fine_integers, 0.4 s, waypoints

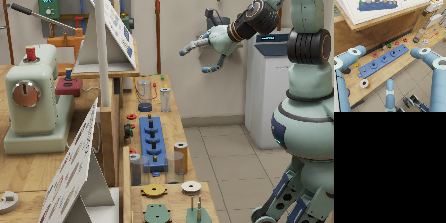R 380 123 331, 63 -56 -54, -77 -56 -31, 89, tips 0 -58 147, 43 25 147, -43 25 147. Base. Camera 603 1614 747, -8 -92 -37, -100 9 -2
37978,12337,33136,22330,-13736,14083,8898,0,-5765,14677,4320,2499,14683,-4320,2500,14683,0,0,0

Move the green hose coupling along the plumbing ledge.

41179,9614,29459,21032,-18310,12626,5657,0,-4280,14675,2639,1555,14685,-2640,1556,14685,-8,9,0
